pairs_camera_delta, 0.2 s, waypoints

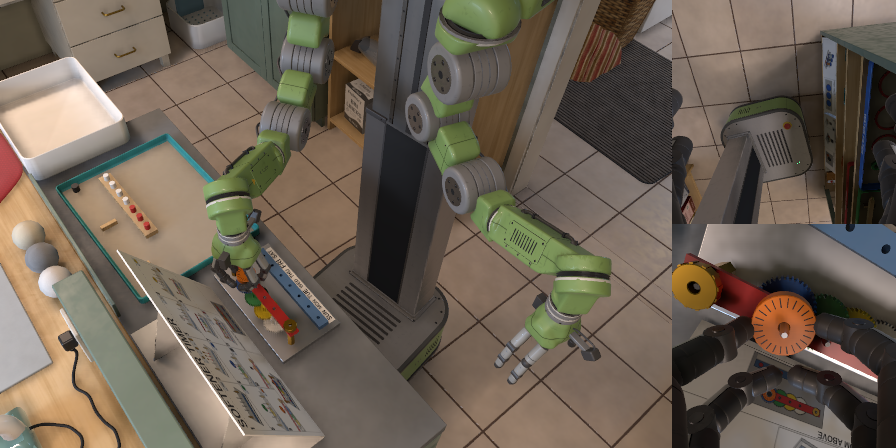R -198 115 1258, -3 63 77, 92 32 -23, 36, tips 18 -26 146, 18 26 146, -18 10 142, -18 -9 142. L 376 239 1123, -2 63 78, -86 38 -34, 126, tips 18 74 147, 18 -74 147, -18 -74 147, -18 74 147. Base. Camera 1135, 2 -63 -77

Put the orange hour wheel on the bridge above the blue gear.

R: position x=+0 y=+0 z=+0 rotation rx=+0.0 ry=+0.0 rz=+0.0 grip=-14 thumb thumb_x=+0 thumb_y=+2 thumb_z=-1 index index_x=+0 index_y=-5 index_z=-1 middle middle_x=+0 middle_y=-1 middle_z=+0 ring ring_x=+0 ring_y=-1 ring_z=+0 | L: position x=+0 y=+0 z=+0 rotation rx=+0.0 ry=+0.1 rz=+0.0
